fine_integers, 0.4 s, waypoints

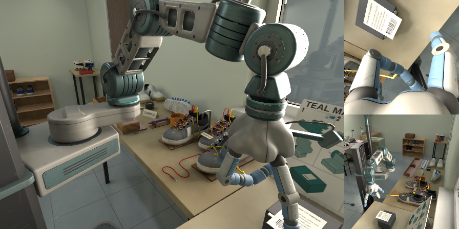R 113 -530 184, 4 1 -100, -81 59 -2, 0, tips 0 -7 128, 98 0 155, 0 8 128, -104 0 153. Base. Camera -229 -583 456, 77 54 -35, 58 -82 0
11322,-52966,18425,-14056,27650,-88,0,0,-723,12782,9814,0,15522,0,782,12797,-10353,0,15334,0,0,0

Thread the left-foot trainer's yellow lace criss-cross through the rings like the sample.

4173,-55869,19822,-13638,28292,-42,0,0,-273,12332,9716,0,15560,0,183,12197,-9936,0,15509,2,0,0
